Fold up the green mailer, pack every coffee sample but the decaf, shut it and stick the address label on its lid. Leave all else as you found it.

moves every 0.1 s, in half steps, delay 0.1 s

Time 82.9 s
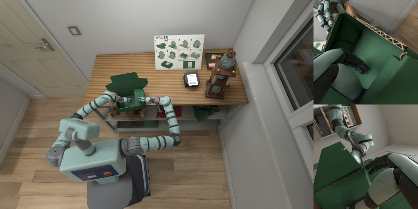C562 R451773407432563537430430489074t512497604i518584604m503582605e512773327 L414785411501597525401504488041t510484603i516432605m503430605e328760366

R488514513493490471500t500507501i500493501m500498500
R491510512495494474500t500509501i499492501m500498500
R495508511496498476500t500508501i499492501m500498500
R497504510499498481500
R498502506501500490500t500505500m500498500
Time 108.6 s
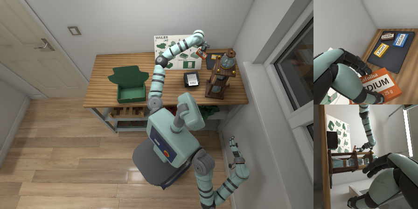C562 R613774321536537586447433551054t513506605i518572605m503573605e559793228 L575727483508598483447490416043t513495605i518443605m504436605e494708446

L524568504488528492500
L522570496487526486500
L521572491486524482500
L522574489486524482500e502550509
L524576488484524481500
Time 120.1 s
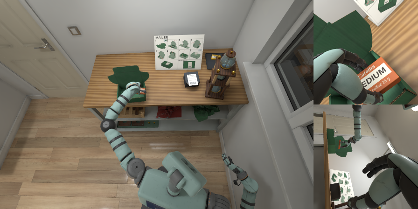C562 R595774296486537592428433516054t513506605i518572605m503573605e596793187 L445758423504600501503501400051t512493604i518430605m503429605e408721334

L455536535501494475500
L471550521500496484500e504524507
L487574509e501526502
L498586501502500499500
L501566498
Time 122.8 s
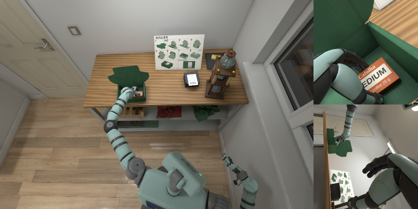C562 R595774296486537592428433516054t513506605i518572605m503573605e596793187 L437784431520598501506500400057t512496604i518426605m503426605e408733336

Lt501504500
hold
hold
hold
L499472498
L499430498
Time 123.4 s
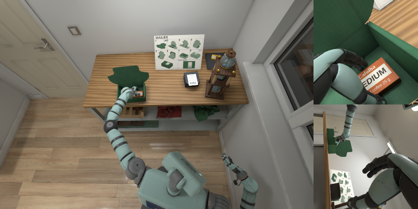C562 R595774296486537592428433516054t513506605i518572605m503573605e596793187 L437783431520598501506500400068t513501604i518421605m503420605e408733336

L501424496
L501458496e503512503
L501488498e503540505
Le505548505
Le507550504
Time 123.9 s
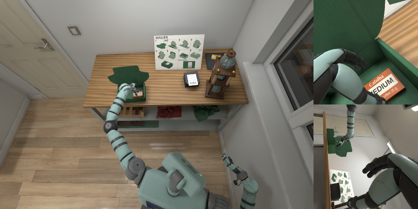C562 R595774295486537592428433516054t513506605i518572605m503573605e596793187 L437772431520598501506500400068t513501604i518420605m503420605e408733336

Le512550508
Le516548509
Le521548508
Le526550509
L501496498e532548511
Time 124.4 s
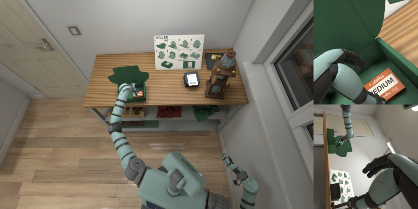C562 R595774296486537592428433516054t513506605i518572605m503573605e596793187 L437772431520598501506500400068t513501604i518420605m503420605e411746337

Le539546511
Le546544513
Le550540514
Le555534513
Le560526514
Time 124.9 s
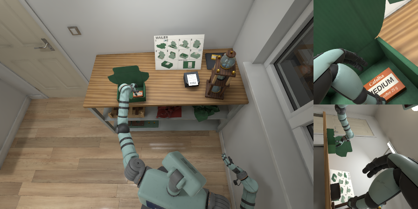C562 R595774296486537592428433516054t513506605i518572605m503573605e596793187 L437772431521598501506500400068t513501604i518420605m503420605e421759340

L499470496t500501500i500499500m500499500e548502515
L494430492499502504500e524466519
L484404483498506508500e507444519
L474402472497508512500
L467404468496510515500
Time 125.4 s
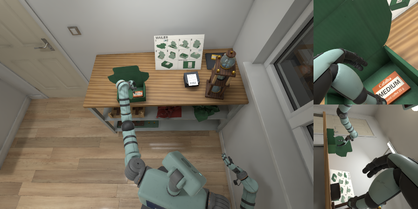C562 R595774296486537592428433516054t513506605i518572605m503573605e596793187 L434758428517599499503499400070t513502604i518420605m503419605e430756344

L464406465493512517500
L464406463493514517500
L464408463493512517500
L461408467496510515500
L459410468498510514500
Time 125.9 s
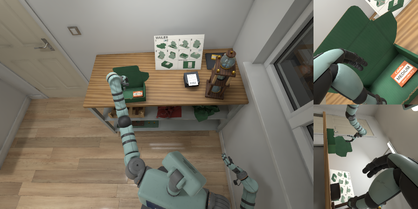C562 R595774296486537592428433516054t513506605i518572605m503573605e596793187 L424733419501600492493493401070t513502604i518420605m503419605e429738346

L455412473502504509500
L448412479510498501500
L440414486516496496500
L439414489518494496500
L441414490520492495500
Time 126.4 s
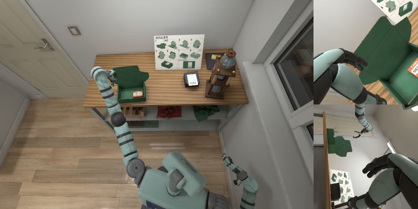C562 R595774296486537592428433516054t513506605i518572605m503573605e596793187 L409709414498600500492499400070t513502604i518420605m503419605e425716342

L442414491520492495500
L455438490516494496500e499388434
L478470490e500448463
L495490496504498501500e502488492
hold
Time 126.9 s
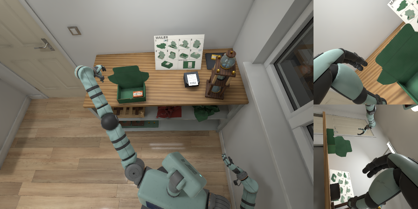C562 R595774295486537592428433516054t513506605i518572605m503573605e596793187 L398694412502599512497512401070t513502604i518420605m503419605e422691329

hold
hold
hold
hold
B504502494
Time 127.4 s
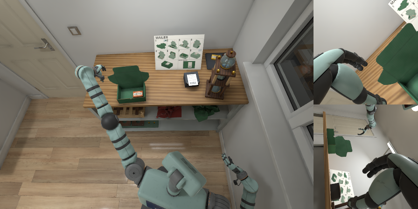C562 R595774295486537592428433516054t513506605i518572605m503573605e596793188 L398695413501599512497512401070t513502604i518420605m503419605e422691329

B511506485
B518511474
B526515464
B533518454
B539521446
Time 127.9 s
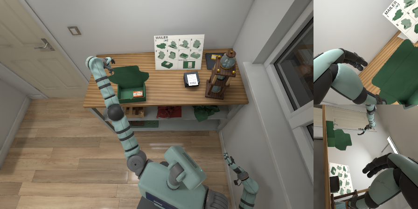C562 R599774297495537593430433523054t513506605i518572605m503573605e592793189 L414695431502599512488512401070t513502604i518420605m503419605e429691343

B544523438
L501496498 B549525432
B552527427
B555528424
B556528422
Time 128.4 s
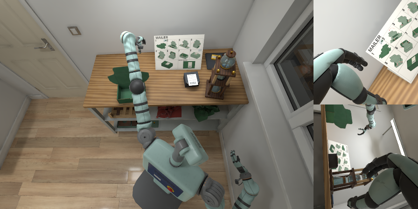C562 R611774298519537591438433540054t513506605i518572605m503573605e577793195 L467695476505599511464512408070t513502604i518420605m503419605e457691384

B556528423
B555528424
B553527427
B549525432
B545523438
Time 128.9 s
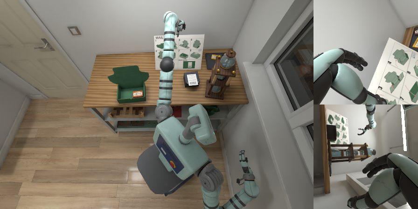C562 R625774297544537582452433556054t513506605i518572605m503573605e563793208 L538695508508599509439512422070t513502604i518420605m503419605e502691423

B540521444
B533518452
B527515462
B520511472
B512507483
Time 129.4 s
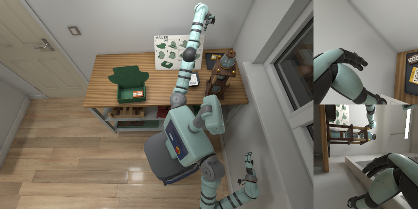C562 R633774293558537572463433564054t513506605i518572605m503573605e555793218 L587695518510599507425512435070t513502604i518420605m503419605e539691441

B505503493
hold
hold
hold
hold
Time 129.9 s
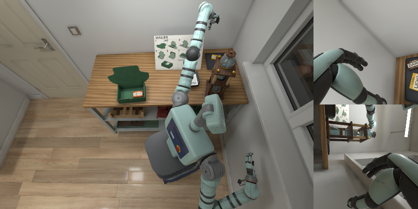C562 R634774292560537571464433565054t513506605i518572605m503573605e554793220 L592694517510599507424512436070t513502604i518420605m503419605e545691444

hold
hold
hold
hold
hold
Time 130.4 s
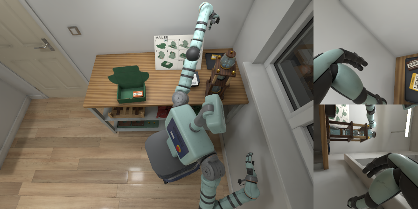C562 R634774292560537571464433565054t513506605i518572605m503573605e554793220 L592695517510599507424512436070t513502604i518420605m503419605e545691444

hold
L501504502500496500500
L513516514499486498500e515522506
L528534526498476493500e527542516
L546558535498468493500e532560519
L565588536498464493500e534580528
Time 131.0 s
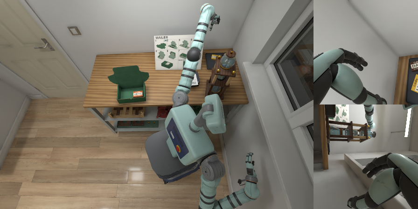C562 R634774292560537571464433565054t513506605i518572605m503573605e554793220 L596699521511599507431513429070t513502604i518420605m503419605e548696446

L578620527495468495500e529596529
L581656514491476495500e516604531
Re502500501 L573678499485480496500e505600528
L549684486480484499500e496588522
L528666481479488502500e496572514
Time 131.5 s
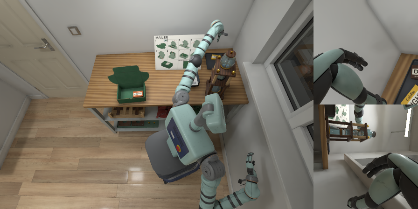C562 R634774292560537571464433565054t513506605i518572605m503573605e554792220 L616735527513599503454509412070t513502604i518420605m503419605e554720453

L511606482485492500500e493542511
L499552487492496500500
hold
hold
L499496498
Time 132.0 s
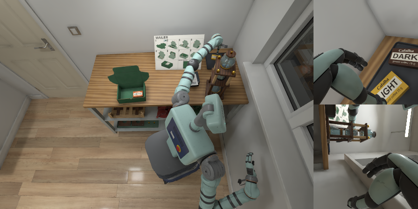C562 R634774292560537571464433565054t513506605i518572605m503573605e554793220 L620762524512599493460498408070t513502604i518420605m503419605e552731456

hold
L499510498502496501500
L501530498502490501500
L502544499503488503500
L502548499503488503500
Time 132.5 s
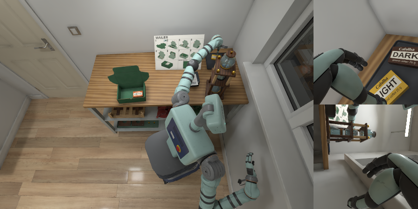C562 R634774292560537571464433565054t513506605i518572605m503573605e554793220 L621765524512599494463499407070t513502604i518420605m503419605e551733456

L502548499501490502500
L500548500501492502500
L499546498
L497546497502498501500
L497532497
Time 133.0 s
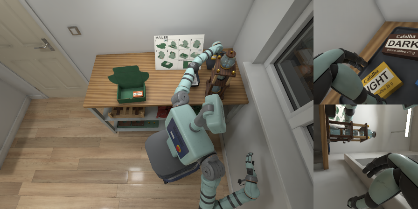C562 R634774292560537571464433565054t513506605i518572605m503573605e554793220 L622779524510599497471500404070t513502604i518420605m503419605e553739455

L499512498
hold
Lt500499500i500502500m500501500
Lt500495500i500506500m500505500
hold
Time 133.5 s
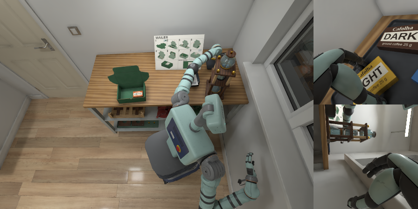C562 R634774292560537571464433565054t513506605i518572605m503573605e554793220 L622784524510599497471500404069t513502604i518421605m503420605e553742455

Lt500495500i500506500m500505500
Lt500495500i500506500m500505500
Lt500495500i500506500m500505500
Lt500495500i500506500m500505500
Lt500501500i500501500m500505500
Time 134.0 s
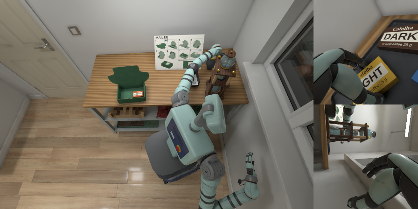C562 R634774292560537571464433565054t513506605i518572605m503573605e554793220 L622784524510599497471500404054t513495604i518429605m503428605e553742455

Lt500501500m500505500
Lt500495500i500503500m500501500
Lt500489500i500506500
Lt500485500i499507500m500501500
Lt500487500
Li499508499m500504499
Lt501489499i500509499
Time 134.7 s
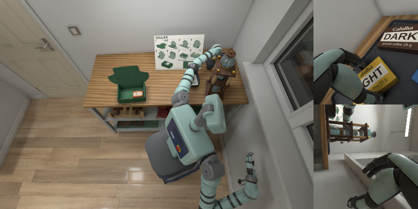C562 R634774292560537571464433565054t513506605i518572605m503573605e554793220 L622784524510599497471500404052t513493605i518430605m503429606e553742455

hold
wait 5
L497488497
L497472497
L495448496499502498500
L493420494497504497500
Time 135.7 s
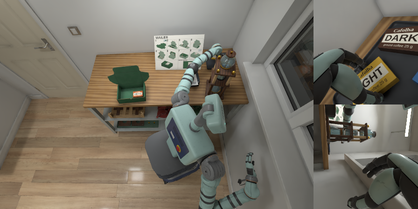C562 R634774292560537571464433565054t513506605i518572605m503573605e554793220 L621782524510599497471500404051t513494604i518431605m503430605e552741456

L490406485493510494500
L484408475488518491500
L482416468485524488500
L483422464483528485500e471470509
L485428465481528485500
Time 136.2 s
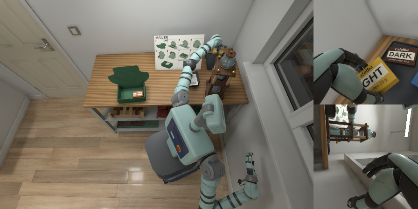C562 R634774292560537571464433565054t513506605i518572605m503573605e554793220 L619760519516598487459495409051t513494604i518431605m503430605e546732458

L485428465481528485500
L485428463484528483500
L485428463486530482500
L485430463491530481500
L485430463493528479500
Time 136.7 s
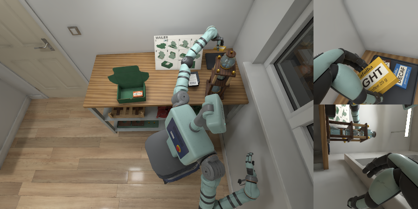C562 R634774292560537571464433565054t513506605i518572605m503573605e554793220 L616740509524591468435491425051t513494604i518431605m503430605e540726459

L488430461493528479500
L488432461493528479500
L490434462496528478500
L490432462496528478500
L491450471496522484500
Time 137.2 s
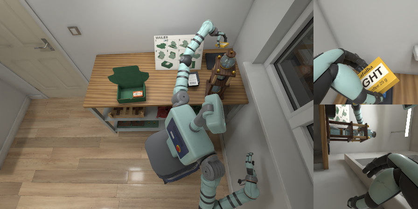C562 R634774292560537571464433565054t513506605i518572605m503573605e554793220 L613722499531584456416502445051t513494604i518431605m503430605e537722459

L494476486
hold
hold
hold
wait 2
B496497504
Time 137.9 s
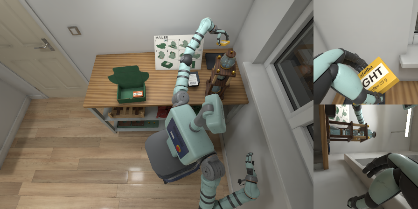C562 R634774292560537571464433565054t513506605i518572605m503573605e554793220 L612716495532581451412507453051t513494604i518431605m503430605e538721458

B489492511
B481487519
B474481526
B467476532
B462472538
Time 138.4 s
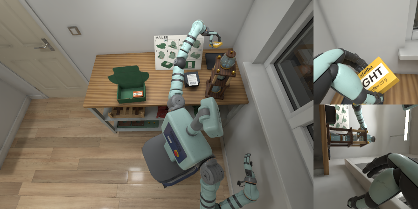C562 R630774291555537575460433563054t513506605i518572605m503573605e554793214 L594716492536581453415507448051t513494604i518431605m503430605e525721451

L500496494 B457469543
B453465548
B450462552
B448460554
B446459555
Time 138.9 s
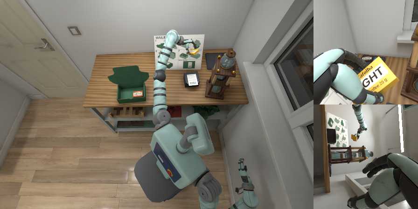C562 R618774283541537583449433554054t513506605i518572605m503573605e557793195 L547716475543581461426507433051t513494604i518431605m503430605e488721424

B445459555
B446459555
B448460554
B451462551
B454465547
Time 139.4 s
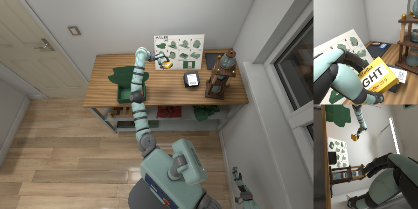C562 R606774272522537590439433543054t513506605i518572605m503573605e566793173 L496715444551581471442507419051t513494604i518431605m503430605e450721382

B458469543
B463473537
B468478531
B475482525
B482487518
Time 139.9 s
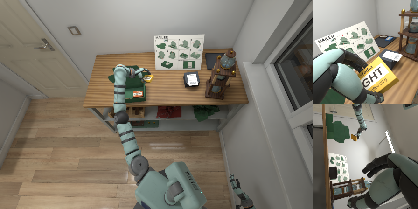C562 R600774262509537593434433533054t513506605i518572605m503573605e575793159 L466715417554581478454507411051t513494604i518431605m503430605e428721347

B490493511
hold
hold
hold
hold
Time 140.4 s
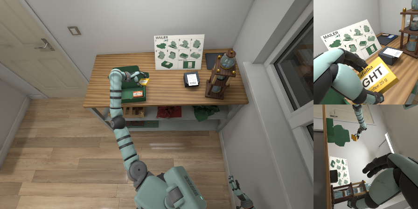C562 R599774262506537593433433532054t513506605i518572605m503573605e577793156 L461716412555581480456507410051t513494604i518431605m503430605e424721338

hold
hold
hold
hold
L476534496504502509500
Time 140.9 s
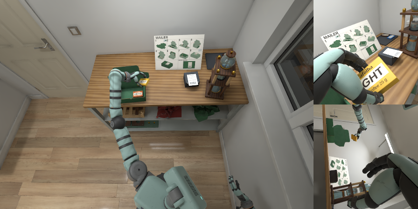C562 R599774261506537593433433531054t513506605i518572605m503573605e577793155 L461716412555581480456507410051t513494604i518431605m503430605e424721338

L455570492507504521500
L444582491506504522500
L444582493506504522500
L445576497506500522500
L445566506507492521500
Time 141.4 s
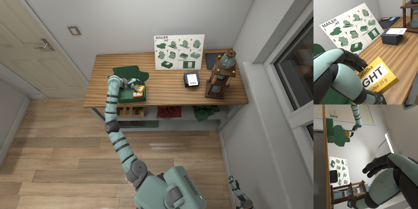C562 R599774261506537593433433531054t513506605i518572605m503573605e577793155 L448736411539591483453504412051t513494604i518431605m503430605e413728334

L444554516503482519500
L443542526502474517500
L444534532504470518500
L444530532504468518500
L444528532502466515500
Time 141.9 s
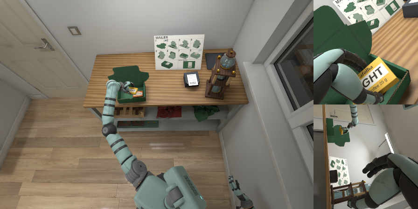C562 R599774261506537593433433531054t513506605i518572605m503573605e577793155 L432750418525597492472500404051t513494604i518431605m503430605e408730330

L445528535502466515500
L449530534502468515500
L452536531503470513500
L463550523503478511500
L475564514502484509500
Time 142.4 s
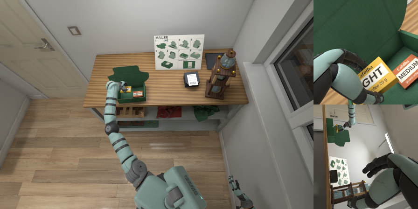C562 R599774261506537593433433532054t513506605i518572605m503573605e577793155 L417760428514599499501499400051t513494604i518431605m503430605e411732333

L488582507501490504500
L496588501
L499562498
L501534496
L501520496
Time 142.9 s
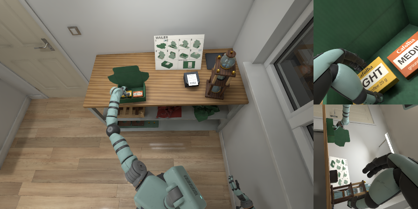C562 R599774261506537593433433532054t513506605i518572605m503573605e577793155 L414781430511599500506500400051t513494604i518431605m503430605e410741333

L501514496
L501508496
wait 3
Lt501494500i500504500m500501500
Lt500499500i500501500m500501500
Lt500501500i500499500m500499500
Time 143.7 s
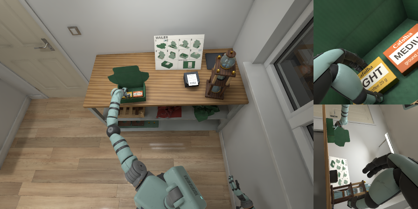C562 R599774261506537593433433531054t513506605i518572605m503573605e577793155 L414784429511599501506500400052t513494604i518430605m503430605e410743332

Lt500502500i500498500m500498500
Lt500502500i500498500m500497500
Lt500502500i500497500m500497500
Lt500506500i500492500m500493500
Lt500504500
Lt500503500m500495500
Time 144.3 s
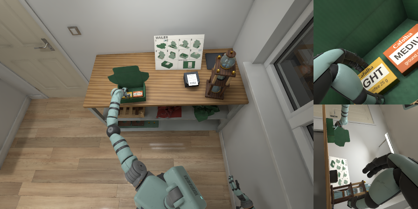C562 R599774261506537593433433531054t513506605i518572605m503573605e577793155 L414784429511599501506500400060t513498604i518426605m503425605e410743332

hold
hold
hold
L501470498
L501426498
L504400493500502500500t500501500i500499500m500499500
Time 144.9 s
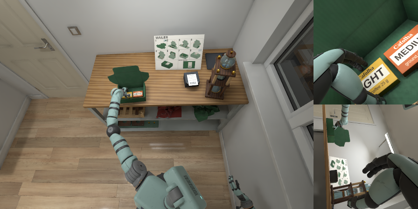C562 R599774261506537593433433532054t513506605i518572605m503573605e577793155 L414782430511599501506500400068t513501604i518421605m503421605e410742333

L508396488501508498500
L516402479499516496500e504456501
L525408469500524492500e495464495
L531414463499532489500e498472493
L534418459499536487500
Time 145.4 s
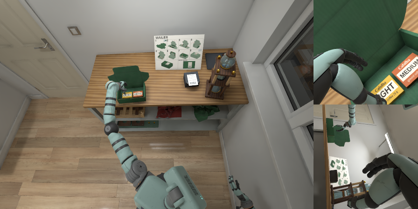C562 R599774261506537593433433531054t513506605i518572605m503573605e577793155 L418756426514599499495500400070t513502604i518420605m503420605e410731332

L536420460499536487500
L536420460499534487500
L535418462502532486500
L532414467507528481500
L525414476513518476500
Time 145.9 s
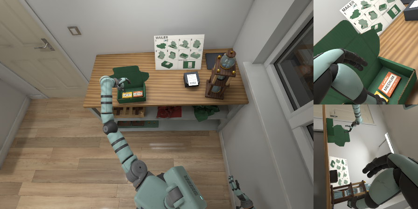C562 R599774261506537593433433532054t513506605i518572605m503573605e577793155 L428734416524597493463503407070t513502604i518420605m503420605e411724332

L520416487518510472500
L517418492521504470500
L514422494521502468500
L514422495521502468500
L514422495521502470500
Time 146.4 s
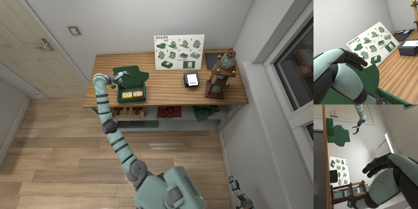C562 R599774261506537593433433531054t513506605i518572605m503573605e577793155 L434712413548588506458528414070t513502604i518420605m503420605e411720331

L512438495516502478500
L505470495509500488500
hold
hold
hold
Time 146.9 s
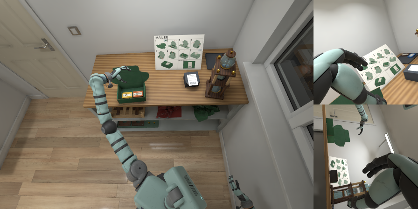C562 R599774261506537593433433531054t513506605i518572605m503573605e577793155 L437700413561578515463545418070t513502604i518420605m503420605e411720331

L501496498
hold
B503503496
B509507489
B517512480
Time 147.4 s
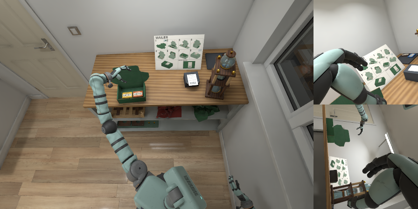C562 R599774261507537593433433532054t513506605i518572605m503573605e576793156 L438699413561578515463545419070t513502604i518420605m503420605e412719332

B524517472
B529521466
B535525459
B541529452
B545532447
